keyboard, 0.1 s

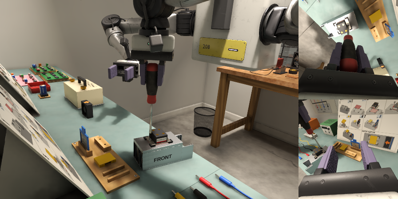R -101 168 734, -31 5 -95, -95 0 31, 52. L 11 128 511, 0 100 0, -99 0 16, 29. Camera 368, 1 34 94, 100 -3 0

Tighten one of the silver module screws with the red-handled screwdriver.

L> f1 q6 x29
